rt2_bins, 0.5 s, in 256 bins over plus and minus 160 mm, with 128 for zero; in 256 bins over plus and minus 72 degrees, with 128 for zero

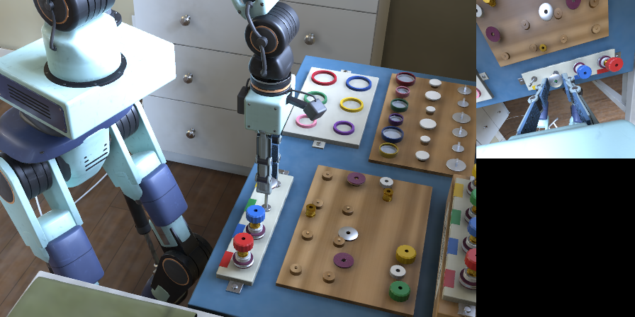R 400 69 91, 0 0 -100, 36 -93 0, 33. Base. Camera 949 -699 873, -49 61 -62, 78 63 0

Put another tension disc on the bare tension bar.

0 127 127 124 128 128 128 216 128 128 128
